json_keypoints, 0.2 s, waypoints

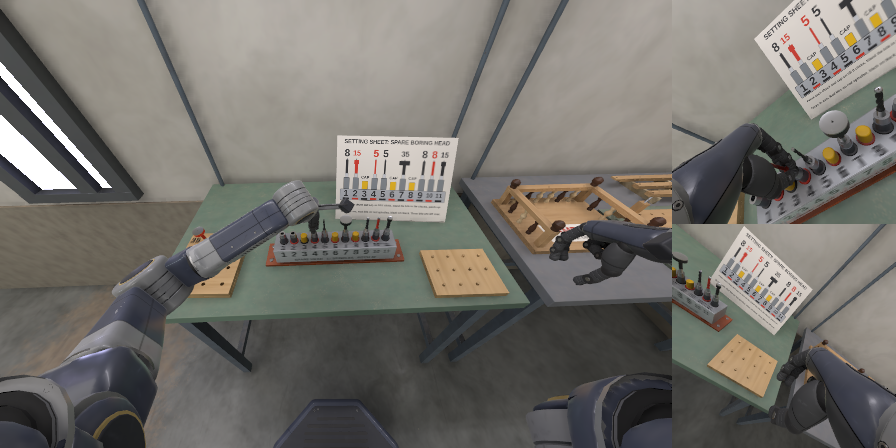R 348 -443 257, 0 1 -100, 100 0 0, 36, tips 15 21 125, 24 72 126, 7 72 125, -10 40 66, -21 40 59. L 567 64 135, 6 0 -100, -100 -4 -6, 0, tips 15 -37 124, 24 -50 126, 7 -54 126, -10 -42 58, -22 -41 52. Base. Head 0 46. Camera 114 -2 615, 70 0 -72, 0 -100 0
{"right": {"points": [347.8, -444.6, 377.4, 320.2, -443.3, 257.3, 376.3, -443.3, 257.5], "thumb": [15.0, 20.9, 124.6], "index": [23.9, 72.1, 125.7], "middle": [6.6, 72.0, 125.3], "ring": [-9.6, 39.9, 66.3], "little": [-20.9, 39.5, 59.2]}, "left": {"points": [559.3, 64.1, 254.8, 556.4, 63.9, 134.4, 576.7, 64.7, 135.6], "thumb": [15.2, -36.8, 124.2], "index": [24.0, -50.4, 125.7], "middle": [6.8, -54.1, 126.0], "ring": [-9.8, -42.1, 57.5], "little": [-21.6, -41.4, 52.1]}, "base": [0.0, 0.0, 0.000], "head": [-0.003, 0.798]}

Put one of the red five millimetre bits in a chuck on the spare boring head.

{"right": {"points": [348.1, -444.6, 377.2, 320.6, -443.4, 257.1, 376.4, -443.4, 257.3], "thumb": [15.2, 21.0, 124.6], "middle": [6.7, 72.1, 125.4], "ring": [-9.7, 39.8, 66.3], "little": [-20.7, 39.6, 59.2]}, "left": {"points": [559.5, 64.0, 253.6, 556.7, 63.8, 133.2, 576.8, 64.7, 134.4], "thumb": [14.3, -44.0, 122.1], "index": [23.6, -49.2, 125.3], "middle": [5.9, -48.7, 123.6], "ring": [-9.9, -41.9, 57.5], "little": [-21.3, -41.4, 51.9]}}
